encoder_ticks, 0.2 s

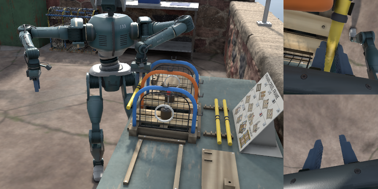R joints 92 108 -103 125 83 -80 -71, 264 -462 121, 2 0 -100, 100 -4 2, 34. L joints 112 37 -119 123 98 -68 57, 362 129 158, 0 -1 -100, -38 -92 1, 19. Torso joints 399. Base. Camera 1898 -184 826, -88 18 -43, 20 98 2
3090,3280,875,3466,2987,1139,1244,34,3327,2469,693,3443,3160,1279,2698,19,399,0,0,2048

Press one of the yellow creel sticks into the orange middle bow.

3089,3280,874,3466,2987,1140,1244,34,3327,2465,691,3442,3159,1275,2702,0,400,0,0,2048
